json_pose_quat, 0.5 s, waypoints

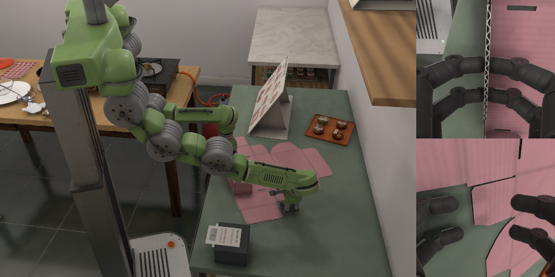R 603 -207 27, -1 57 -82, 1 82 57, 48, tips 18 -32 130, 18 32 130, -18 33 131, -18 -32 130. L 424 16 40, -3 0 -100, 100 0 -3, 0, tips 18 7 130, 18 -6 130, -18 -6 130, -18 8 131. Base. Camera 138 -1150 1098, 15 78 -61, 98 -21 -4
{"right": {"position": [0.603, -0.207, 0.027], "rotation": [0.004, -0.003, -0.954, -0.300], "gripper": 0.048, "thumb": [0.018, -0.032, 0.130], "index": [0.018, 0.032, 0.130], "middle": [-0.018, 0.033, 0.131], "ring": [-0.018, -0.032, 0.130]}, "left": {"position": [0.424, 0.016, 0.040], "rotation": [0.010, -0.709, -0.705, 0.012], "gripper": 0.000, "thumb": [0.018, 0.007, 0.130], "index": [0.018, -0.006, 0.130], "middle": [-0.018, -0.006, 0.130], "ring": [-0.018, 0.008, 0.131]}, "base": [0.000, 0.000, 0.000]}

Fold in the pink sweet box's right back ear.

{"right": {"position": [0.610, -0.206, 0.023], "rotation": [-0.001, -0.005, -0.956, -0.294], "middle": [-0.018, 0.032, 0.130], "ring": [-0.018, -0.032, 0.131]}, "left": {"position": [0.423, 0.017, 0.035], "rotation": [0.011, -0.709, -0.705, 0.012], "thumb": [0.018, -0.007, 0.119], "index": [0.018, 0.018, 0.112], "middle": [-0.018, 0.018, 0.113], "ring": [-0.018, -0.018, 0.110]}}
